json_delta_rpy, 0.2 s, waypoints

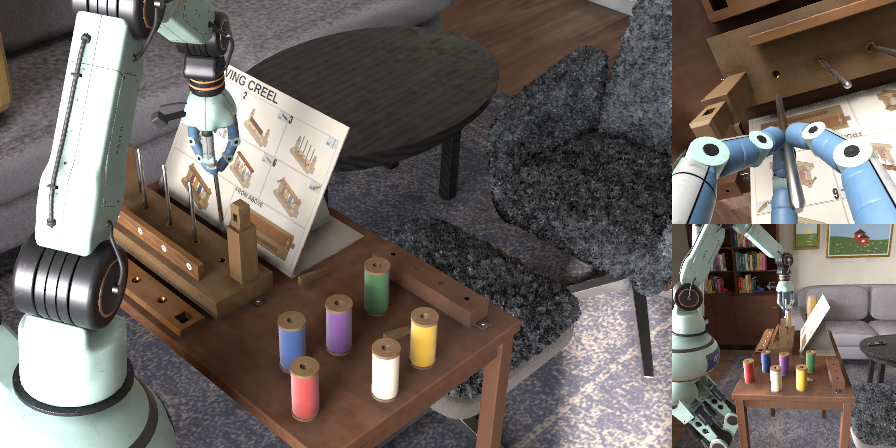R 387 247 239, 1 0 -100, 71 71 0, 3, tips 0 -8 146, 9 5 148, -8 5 148. Base. Camera -518 -1058 1229, 55 60 -58, 74 -68 0

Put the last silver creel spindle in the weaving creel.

{"arm": {"position": {"x": -8.4, "y": 8.0, "z": -62.8}, "rotation": {"roll": 0.0, "pitch": 0.2, "yaw": -1.9}, "grip": 0.00, "thumb": {"thumb_x": 0.0, "thumb_y": 3.1, "thumb_z": -2.1}, "index": {"index_x": -12.7, "index_y": -4.3, "index_z": -6.1}, "middle": {"middle_x": 13.3, "middle_y": -5.7, "middle_z": -7.1}}, "base": {"forward": 0.0, "left": -0.1, "turn_left": 0.0}}
